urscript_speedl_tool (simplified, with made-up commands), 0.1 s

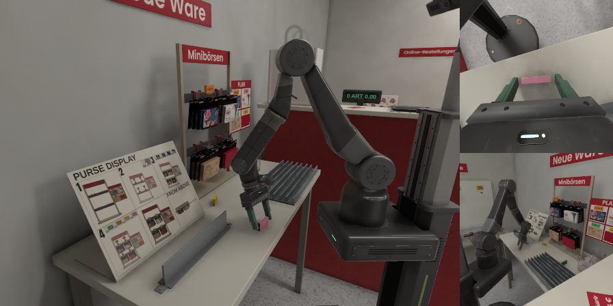R 118 505 840, 27 93 -23, -65 0 -76, 76. Base. Camera 524, 0 29 96, 100 -1 0

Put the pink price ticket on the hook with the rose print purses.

speedl(in_tool([0.000, 0.000, 0.000, 0.00, 0.00, 0.00]), a=5)
rq_move(171)
set_base([0.000, 0.000, 0.00])
